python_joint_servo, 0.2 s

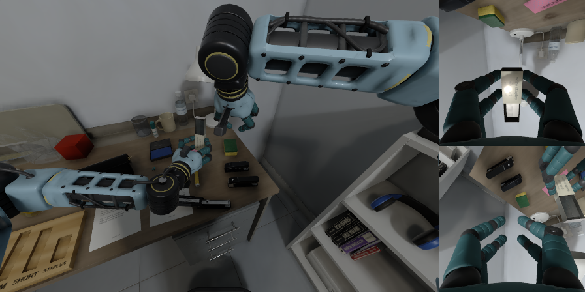R joints 126 19 -96 98 93 -96 8, 488 -48 320, 50 -18 -85, 38 93 3, 18, tips 18 -17 131, 19 17 131, -19 17 131, -19 -17 131. L joints 85 48 -103 135 -6 -73 5, 520 69 205, 95 -25 -18, 26 97 2, 29, tips 19 22 131, 19 -23 131, -19 -22 131, -19 23 131. Torso joints 586. Base. Head 0 42. Camera 137 1 543, 74 0 -67, 0 -100 0
right.servo_j([2.205, 0.338, -1.668, 1.716, 1.617, -1.669, 0.142])
right.gripper.move(0.018)
right.move_thumb(0.018, -0.017, 0.131)
right.move_index(0.019, 0.017, 0.131)
right.move_middle(-0.019, 0.017, 0.131)
right.move_ring(-0.019, -0.017, 0.131)
left.servo_j([1.485, 0.838, -1.793, 2.360, -0.106, -1.272, 0.089])
left.gripper.move(0.029)
left.move_thumb(0.019, 0.022, 0.131)
left.move_index(0.019, -0.023, 0.131)
left.move_middle(-0.019, -0.022, 0.131)
left.move_ring(-0.019, 0.023, 0.131)
torso.move(0.586)
base.move(0.000, 0.000, 0.000)
head.move(0.001, 0.732)

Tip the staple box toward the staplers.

right.servo_j([2.223, 0.240, -1.715, 1.778, 1.422, -1.570, 0.137])
right.move_thumb(0.018, -0.018, 0.131)
left.servo_j([1.424, 0.640, -1.800, 2.277, -0.201, -1.438, 0.127])
left.gripper.move(0.014)
left.move_thumb(0.019, 0.016, 0.129)
left.move_index(0.018, -0.014, 0.129)
left.move_middle(-0.020, -0.013, 0.128)
left.move_ring(-0.020, 0.015, 0.128)
head.move(0.002, 0.732)
